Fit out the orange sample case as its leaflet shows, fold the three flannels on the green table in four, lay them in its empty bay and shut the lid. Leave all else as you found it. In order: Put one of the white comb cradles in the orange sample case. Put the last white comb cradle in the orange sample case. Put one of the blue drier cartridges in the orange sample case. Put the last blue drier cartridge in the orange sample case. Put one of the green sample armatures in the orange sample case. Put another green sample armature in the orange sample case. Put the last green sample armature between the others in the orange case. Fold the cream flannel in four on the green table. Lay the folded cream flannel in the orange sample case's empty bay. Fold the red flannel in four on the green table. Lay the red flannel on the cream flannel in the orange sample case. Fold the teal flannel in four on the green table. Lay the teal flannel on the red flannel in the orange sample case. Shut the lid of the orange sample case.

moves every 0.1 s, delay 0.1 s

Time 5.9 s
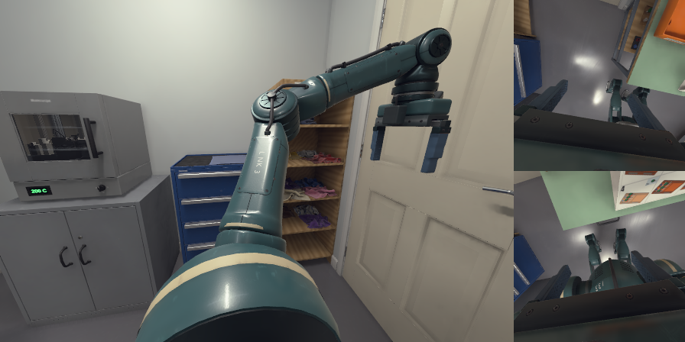C515 R564509243500600500518500402110e544479174 L580523343500600500517499402110e510497337 E580515

hold
hold
hold
hold
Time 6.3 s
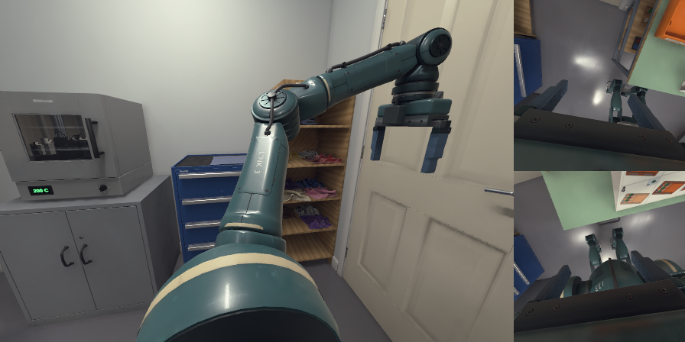C515 R564509243500600500518500402110e545479175 L580523343500600500517500402110e510497338 E580515

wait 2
E493501
E473505
E444511
E411518
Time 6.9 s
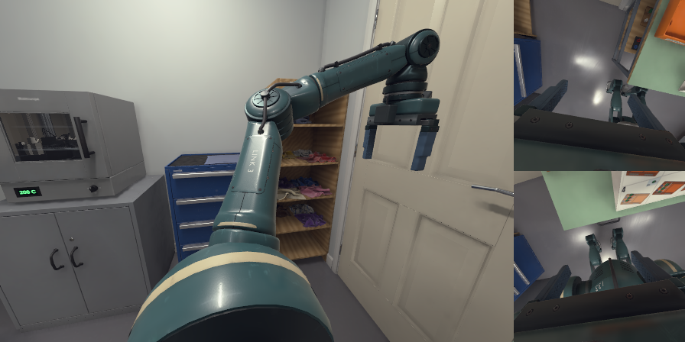C516 R563508247500600500524500403110e548478178 L574522347501600500523500403110e505497338 E577516

E381524
E357528
E343531
E338532
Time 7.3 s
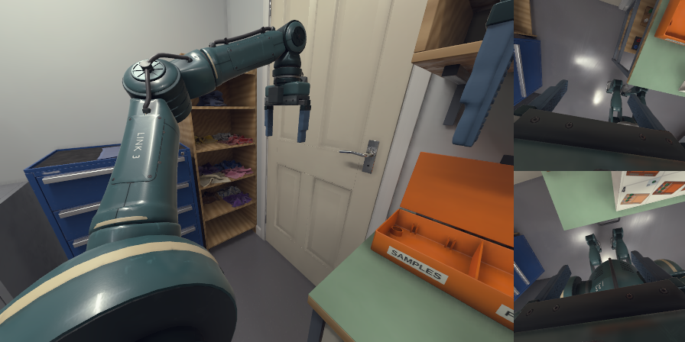C522 R542506278500600500573500432110e567476211 L496520367501600500572500431110e443494322 E544522

E341532
E353530
E375525
E404519
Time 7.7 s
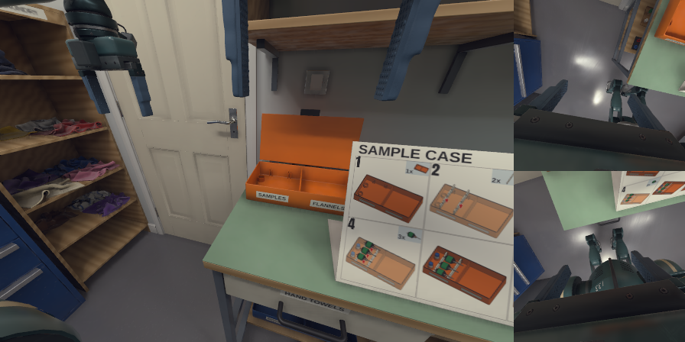C530 R504503292500600500599500488110e563473254 L414517337500600500599500487110e397491270 E507530

E438512
hold
hold
hold
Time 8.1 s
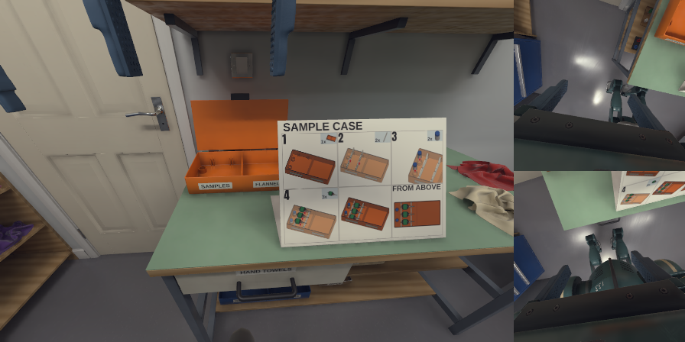C532 R490502292500600500600500509110e556472267 L392516317500600500600500508110e391490247 E495532

hold
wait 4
L498499499501499500500
L496498497
L494497495502498499500
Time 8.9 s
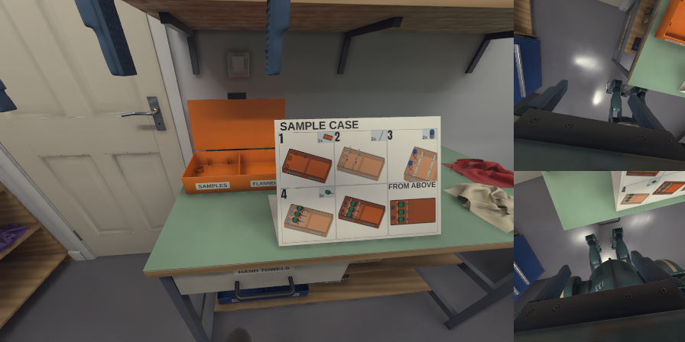C532 R489502292500600500600500510110e556472267 L391515316500600501600500510110e390490246 E495532

L492496494504497498500
L490494492505496498500e495501486
L488493490505495498500e495501484
L486493489506494497500e493503482
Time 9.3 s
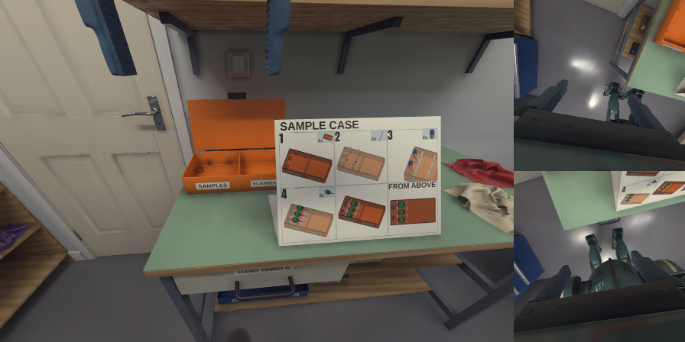C532 R490502292500600500600500510110e556472267 L388514313502600507599497514110e389491242 E495532

L484494488507494496500e491506480
L483494486508494495500e490507478
L483494485509493495500e489509476
L482494484509493494500e489512475
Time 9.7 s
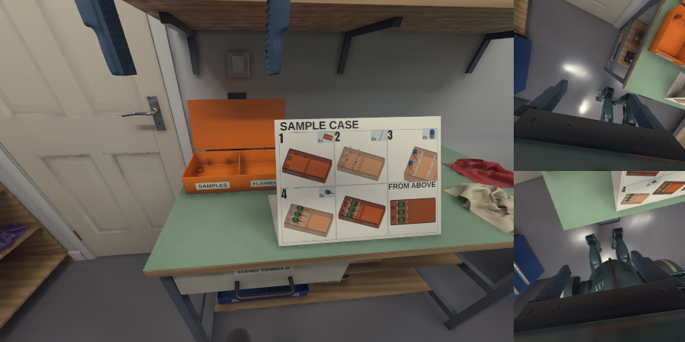C532 R489502292500600500600500510110e556472267 L380511307508598520596487523110e384494231 E495532

L482496484509493493500e489514476
L482498485510493492500e488517476
L483500485511493492500e487521475
L484501487511494491500e487523478
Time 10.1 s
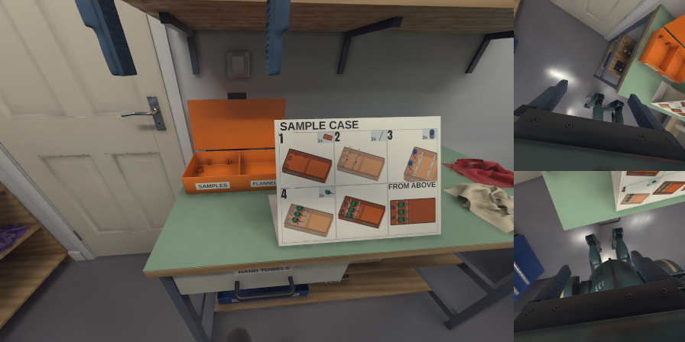C532 R489502292500600500600500510110e556472267 L373509301516592535591473530110e379501221 E495532

L486502489512494490500e487526480
L489503491512495489500e487528482
L492504494512496488500e488530485
L495504497511498488500e488531491
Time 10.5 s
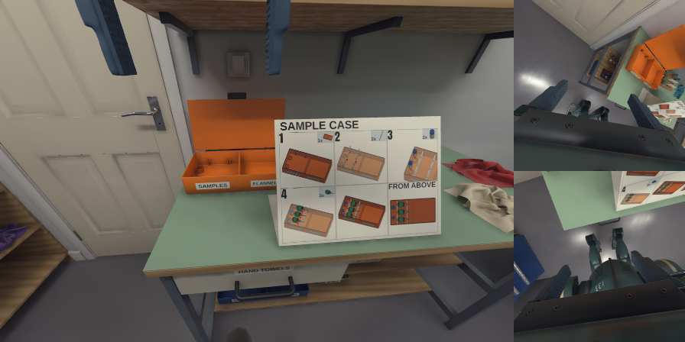C532 R489502292500600500600500510110e556472267 L369510297525583550585456530110e375510215 E495532

L498505501511499488500e489533495
L502504505512500488500e489533499
L506503508511501487500e491531502
L511503509507502487500e492530508
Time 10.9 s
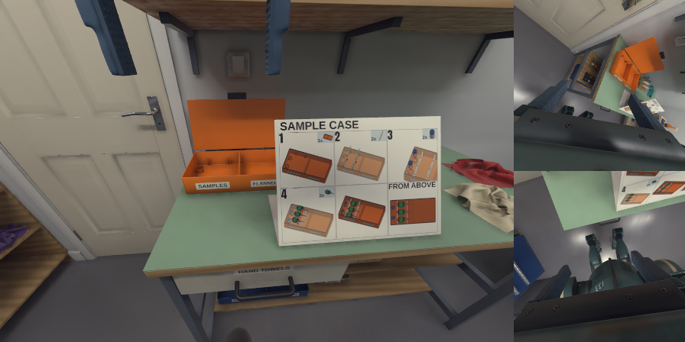C532 R489502292500600500600500510110e556472267 L369512298540565564573435521110e369527213 E495532

L515506509503502486500e492528514
L520507510499502487500e494525515
L524508511497503488500e494521517
L528508513495505489500e496519523
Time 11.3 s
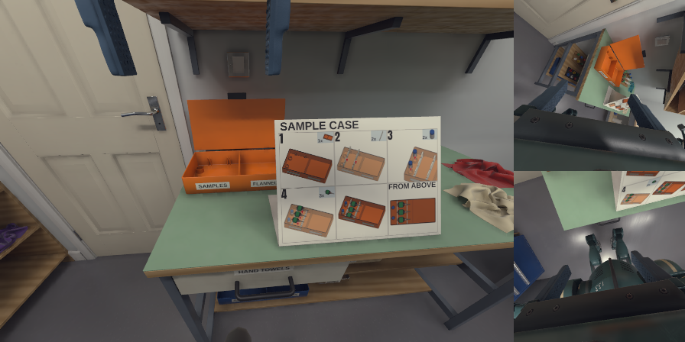C532 R490502292500600500600500510110e556472267 L375514302552557564562423518110e367535217 E495532

L531509520496509492500e497517530
Re501499500 L535514530499515496500e499513538
Re500501500 L539517538503520500500e501509543
Re499502500 L544516543506523504500e505504548
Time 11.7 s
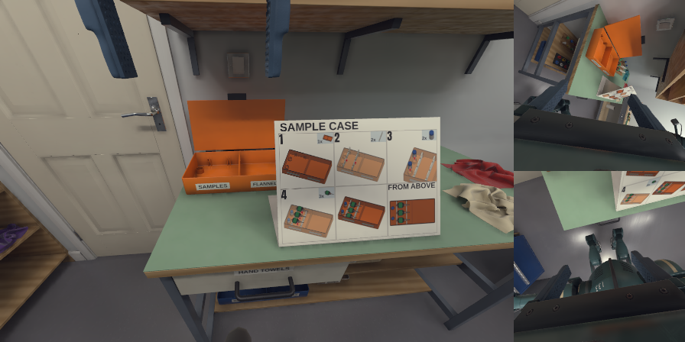C532 R490502292500600500600500510110e556472267 L391519313569553550557418508110e366543234 E495532

Re500501500 L548516543507523507500e508499548
L550513539508522509500e511493545
L552512535509522510500e514490544
L551512532510522511500e515484539
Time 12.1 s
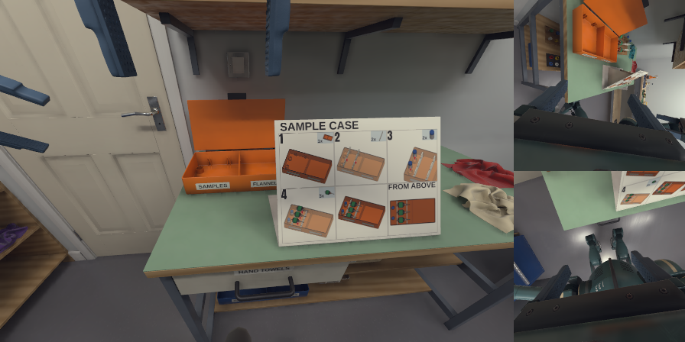C532 R489502292500600500600500510110e556472267 L412525330576557532565426479110e370540253 E495532

L549514531511522512500e518482539
L547515529512522513500e520482536
L544520528513522514500e521483532
L539521526514522514500e522481530
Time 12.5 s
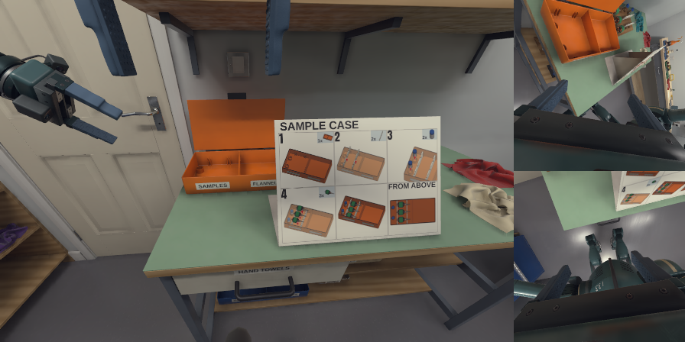C532 R489502292500600500600500510110e556472267 L431532342572567518565445447110e378533268 E495532

L535520523514522514500e523481527
L531519519513520514500e522482523
L526517517512519513500e522483520
L522516515511518513500e521483516
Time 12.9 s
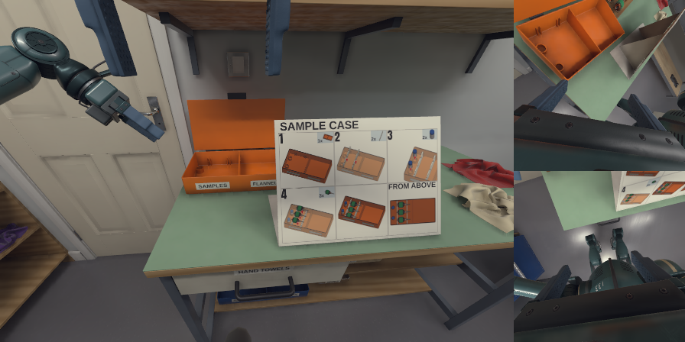C532 R489502292500600500600500510110e556472267 L444540351562578511553469421110e388525279 E495532

L519514513510516512500e520483514
L515512511509514511500e518485511
L512510510508513511500e517487510
L509508509507512510500e516488508
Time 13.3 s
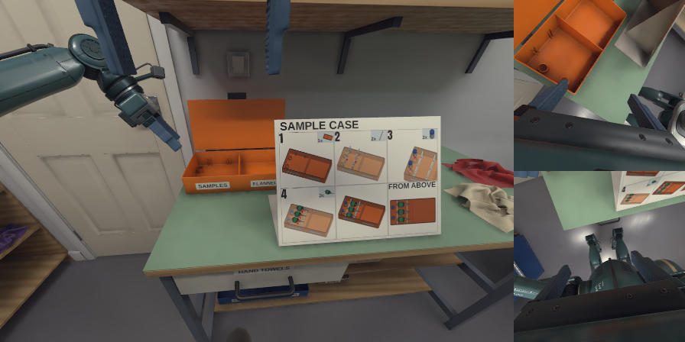C532 R489502292500600500600500510110e556472267 L451545356550586510538488408110e396519284 E495532

L507507508506510508500e513489506
L505505506505508507500e511492505
L504504504503506505500e508494503
L502502503502504504500
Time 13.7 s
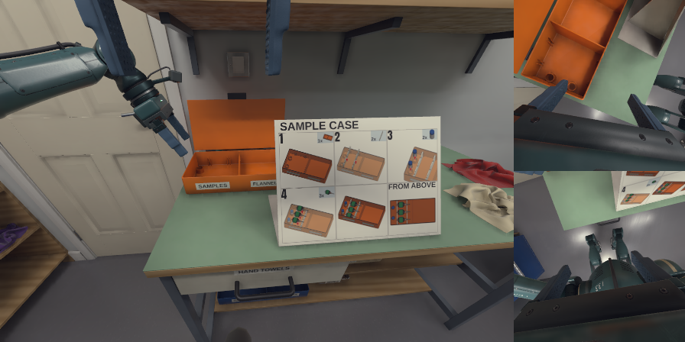C532 R489502292500600500600500510110e556472267 L453548358543590510528498404110e400516285 E495532

L501501502
hold
L500501500500500500500
hold
hold
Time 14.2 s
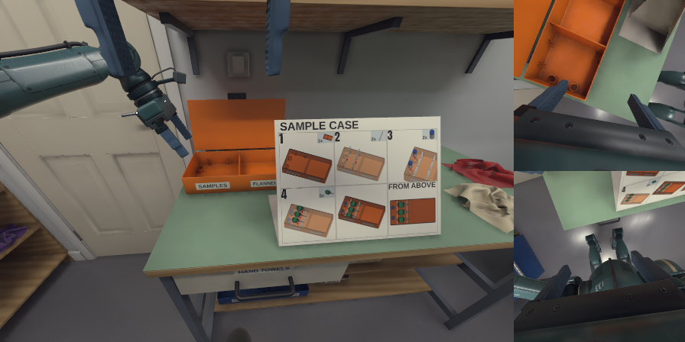C532 R489502292500600500600500510110e556472267 L454548359541591510525500403110e401515286 E495532

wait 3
R500498500
R500496500e500496500 Le498497499
R500494500e500493500
R500493500e500491500 L500501500e497494499
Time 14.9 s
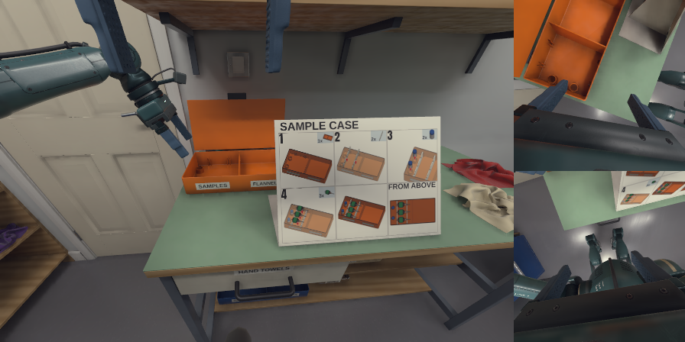C532 R489501292500600500600500510110e556471267 L454549359541591510525500403110e401515286 E495532

R500491500e500491500 Le497495499
R500489500e500489500 Le497493500
R500487500e500487500 Le496492500
R500486500e500485500 Le496491500
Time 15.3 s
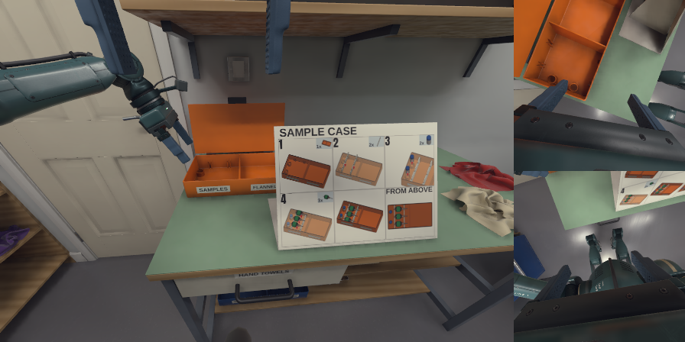C532 R490501292500600500600500510110e556472267 L454553359541591510525500403110e400517286 E495532

R500485500e500484500 Le496491500
R500483500e500482500 Le496490500
R500481500e500481500 Le496488500
R500480500e500480500 Le496488500
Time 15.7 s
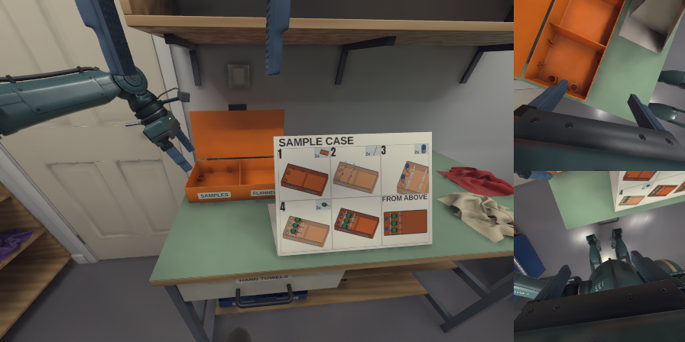C532 R490502292500600500600500510110e556472267 L454560359541591510525500403110e399519286 E495532

R500479500e500479500 Le496488500
R500478500e500478500 Le496487501
R500478500e500478500 Le497487501
R500477500e499478500 L500500501e497487501
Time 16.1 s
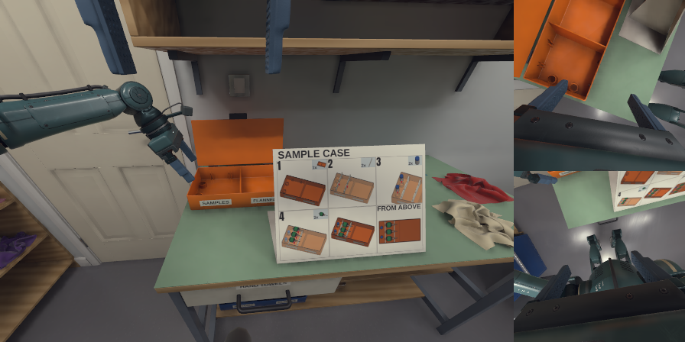C532 R490501292500600500600500510110e556471267 L454569359541591510525500403110e397523286 E495532

R500476500e499478500 Le497487501
R500476500e499478500 Le497488501
R500476500e499478500 Le498487501
R500476500e499478500 Le498487501
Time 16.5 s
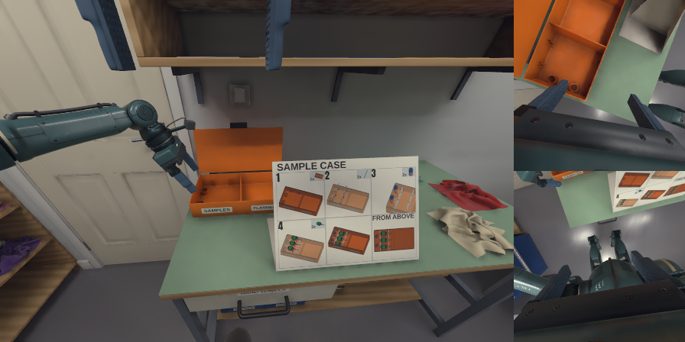C532 R490501292500600500600500510110e555471267 L454579359541591510525500403110e396527287 E495532

R500477500e499478500 Le498487501
R500477500e499478500 Le499487501
R500479500e500479500 Le499488501
R500479500e500479500 Le499488501
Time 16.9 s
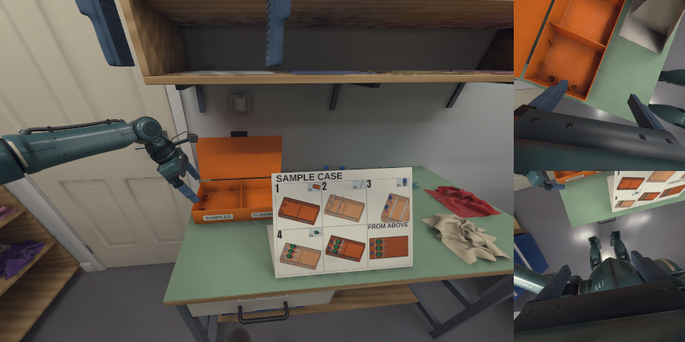C532 R490500292500600500600500510110e555472267 L454587359541591510525500403110e396531287 E495532

R500479500e500479500 Le499488501
R500480500e500479500 Le500488501
R500482500e501479500 Le500488501
R500483500e502479501 Le500488502
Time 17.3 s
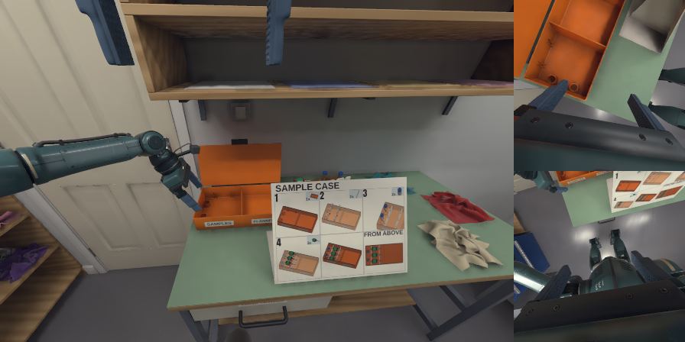C532 R490500292500600500600500510110e555471267 L454596359541591510525500403110e396534288 E495532

R500484500e502479501 Le501488502
R500486500e501483500 Le501490501
R500487500e500486500 Le500492501
R500488500e500489500 Le500494501
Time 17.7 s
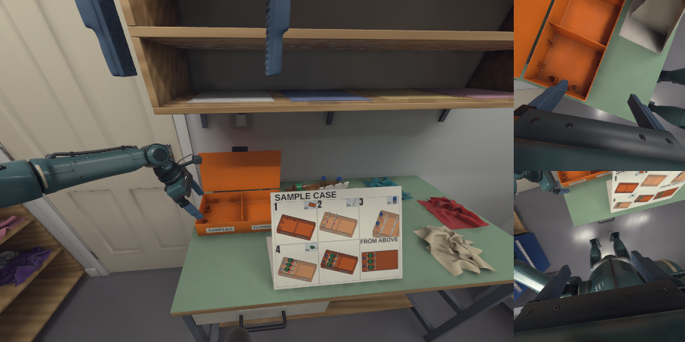C532 R490502292500600500600500510110e556471267 L454604359541591510525500403110e396538289 E495532

R500490500e500491500 Le500495500
R500493500e500493500 L500499500
R500495500e500495500
R500496500e500497500
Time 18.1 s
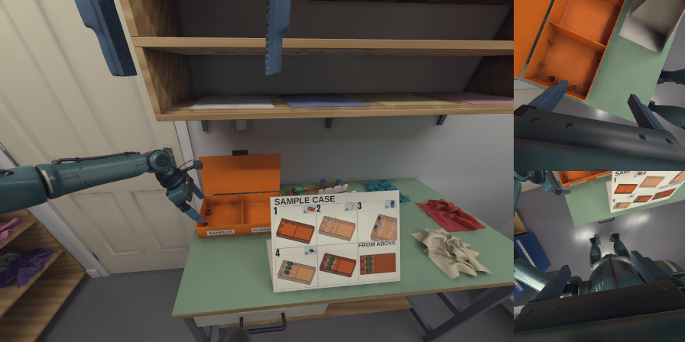C532 R490502292500600500600500510110e556472267 L454608359541591510525500403110e396540289 E495532

R500498500
hold
hold
hold
